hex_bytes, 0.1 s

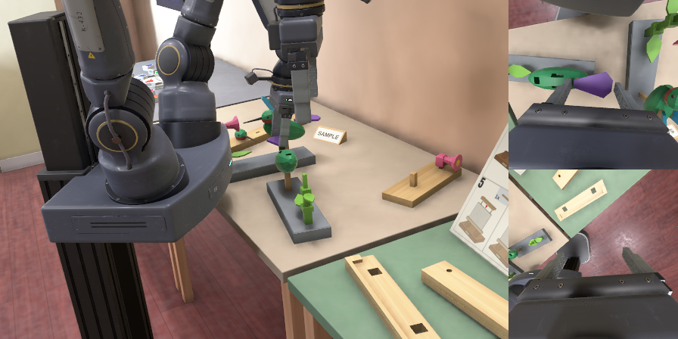R 51 233 783, 0 100 0, -17 0 -98, 110. L 12 488 1350, -19 98 -7, -18 4 98, 81. Base. Camera 633, -4 39 92, 99 10 0

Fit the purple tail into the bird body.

8008008008008008000007FC7FC7E980080080035B800800800
